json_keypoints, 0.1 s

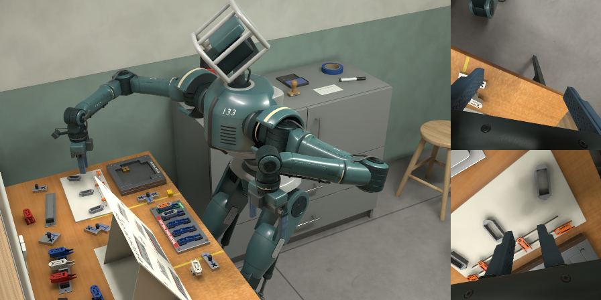R 459 -377 882, 0 0 -100, -58 -81 0, 32. L 255 390 977, 0 0 -100, 0 100 0, 110. Base. Camera 1107 1306 1942, -53 -68 -50, -78 62 -2
{"right": {"points": [459.1, -377.2, 1001.7, 474.4, -356.2, 881.7, 444.2, -398.5, 881.6]}, "left": {"points": [255.1, 389.7, 1097.3, 255.2, 454.6, 977.2, 255.2, 324.6, 977.3]}, "base": [0.0, 0.0, 0.000]}

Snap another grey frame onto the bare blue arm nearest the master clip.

{"right": {"points": [474.1, -423.7, 990.7, 490.2, -403.2, 870.7, 458.6, -444.4, 870.6]}, "left": {"points": [255.1, 389.5, 1097.2, 255.1, 454.5, 977.2, 255.2, 324.5, 977.2]}}
